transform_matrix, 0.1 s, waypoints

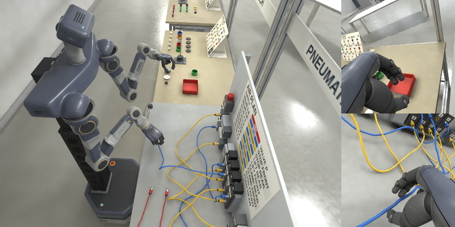R 358 -32 944, 5 11 -99, 87 -50 -2, 30, tips 15 24 124, 24 70 126, 6 69 125, -10 40 66, -22 39 60. L 409 450 1105, 32 -8 -94, -78 -60 -21, 27, tips 15 -26 124, 23 -68 125, 6 -68 126, -10 -41 66, -22 -39 60. Base. Camera 454 -771 1981, -2 68 -74, 100 5 2
right matrix: 0.497 0.867 0.046 0.358 0.860 -0.499 0.110 -0.032 0.118 -0.015 -0.993 0.944; gripper: 0.030; thumb: 0.015 0.024 0.124; index: 0.024 0.070 0.126; middle: 0.006 0.069 0.125; ring: -0.010 0.040 0.066; little: -0.022 0.039 0.060
left matrix: 0.544 -0.775 0.321 0.409 -0.799 -0.595 -0.081 0.450 0.254 -0.212 -0.944 1.105; gripper: 0.027; thumb: 0.015 -0.026 0.124; index: 0.023 -0.068 0.125; middle: 0.006 -0.068 0.126; ring: -0.010 -0.041 0.066; little: -0.022 -0.039 0.060
base: 0.000 0.000 0.000

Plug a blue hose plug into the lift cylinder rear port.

right matrix: 0.497 0.867 0.044 0.359 0.860 -0.499 0.107 -0.031 0.115 -0.015 -0.993 0.943; gripper: 0.031; thumb: 0.015 0.025 0.124; index: 0.024 0.069 0.125; ring: -0.010 0.041 0.066; little: -0.021 0.039 0.060
left matrix: 0.546 -0.775 0.318 0.410 -0.799 -0.596 -0.081 0.450 0.252 -0.209 -0.945 1.104
base: -0.023 -0.034 0.000
